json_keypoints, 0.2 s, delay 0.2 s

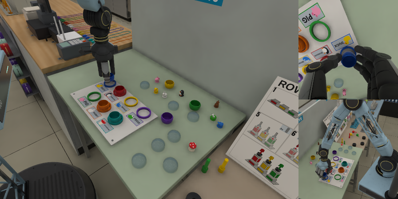R 532 187 63, 1 3 -100, 25 97 3, 40, tips 0 -30 175, 30 26 177, 0 33 178, -30 29 177. Base. Camera 381 -567 548, 35 67 -65, 90 -44 2
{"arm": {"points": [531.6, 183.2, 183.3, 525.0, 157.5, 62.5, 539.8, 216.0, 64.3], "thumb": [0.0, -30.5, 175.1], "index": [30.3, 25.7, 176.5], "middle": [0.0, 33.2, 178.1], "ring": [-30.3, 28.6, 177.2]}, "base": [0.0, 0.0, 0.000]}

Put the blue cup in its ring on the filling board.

{"arm": {"points": [531.6, 183.5, 175.7, 526.9, 165.1, 55.1, 538.0, 209.2, 56.5], "thumb": [0.0, -23.4, 174.0], "index": [30.3, 25.4, 176.4], "middle": [0.0, 23.6, 176.1], "ring": [-30.3, 25.6, 177.1]}, "base": [0.1, 0.0, 0.000]}
